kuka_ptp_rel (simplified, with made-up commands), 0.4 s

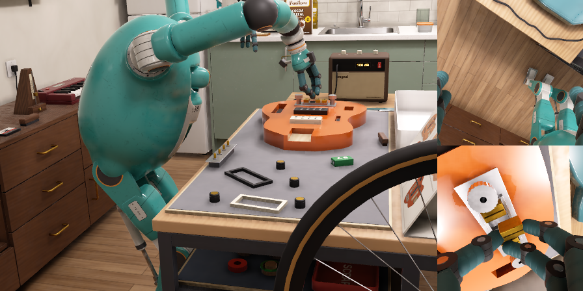R joints 126 43 -91 101 87 -68 27, 526 25 954, 34 13 -93, 43 86 27, 7, tips 0 -15 144, 12 20 147, -12 -1 142. L joints 74 139 -48 122 -54 85 -57, 289 452 1055, 0 0 -100, 34 -94 0, 126, tips 0 75 145, 12 -74 147, -12 -74 147. Torso joints 419. Base. Camera 468 -1771 1324, -14 95 -29, 99 13 -4

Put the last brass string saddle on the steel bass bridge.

R: PTP_REL {A1 -0.83, A2 1.13, A3 0.09, A4 0.68, A5 0.28, A6 0.43, A7 -0.65}
R: GRIP(0.3)
R: SET_index({index_x 0.0, index_y -1.0, index_z -0.9})
